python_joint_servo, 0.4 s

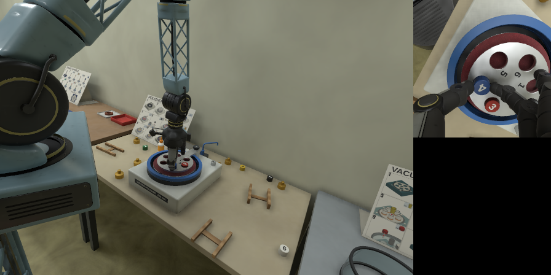R joints -28 39 1 131 5 7 -34, 483 239 149, 3 5 -100, 53 85 6, 25, tips 0 -26 175, 30 99 175, 0 23 177, -30 99 175. Torso joints 648. Base. Camera 162 -456 630, 52 75 -41, 85 -51 13
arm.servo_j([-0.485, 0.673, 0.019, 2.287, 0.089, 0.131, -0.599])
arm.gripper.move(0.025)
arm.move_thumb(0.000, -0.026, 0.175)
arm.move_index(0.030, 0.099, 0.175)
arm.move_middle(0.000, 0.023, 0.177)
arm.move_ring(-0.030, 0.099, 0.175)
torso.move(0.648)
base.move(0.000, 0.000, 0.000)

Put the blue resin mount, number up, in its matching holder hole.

arm.servo_j([-0.485, 0.670, 0.019, 2.287, 0.089, 0.132, -0.599])
arm.move_thumb(0.000, -0.027, 0.175)
arm.move_middle(0.000, 0.024, 0.177)
